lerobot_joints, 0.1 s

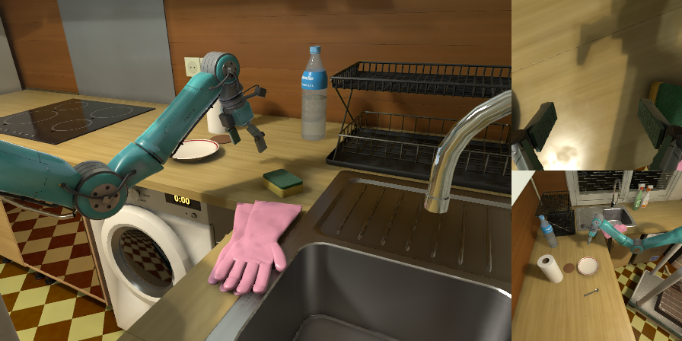R joints -24 48 79 -1 -108 -3, 1009 316 74, 30 12 -95, 45 -89 3, 96. Camera 773 -626 437, 23 88 -41, 96 -27 -4
{"j1.pos": -24.2, "j2.pos": 48.0, "j3.pos": 78.9, "j4.pos": -0.7, "j5.pos": -108.1, "j6.pos": -3.0, "grip.pos": 100}

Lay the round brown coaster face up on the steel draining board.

{"j1.pos": -27.9, "j2.pos": 49.4, "j3.pos": 75.2, "j4.pos": -0.4, "j5.pos": -105.0, "j6.pos": -2.1, "grip.pos": 100}
